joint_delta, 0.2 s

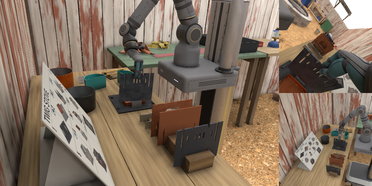R joints -3 16 -8 128 62 59 -142, 374 110 156, 7 17 -98, -2 98 17, 0, tips 13 32 104, 18 41 105, 2 42 105. Torso joints 588. Base. Camera 717 997 497, -34 -85 -41, -93 36 3

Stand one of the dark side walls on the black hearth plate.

R501511502501508494487500t506534480i497477487m502488493 B500500500
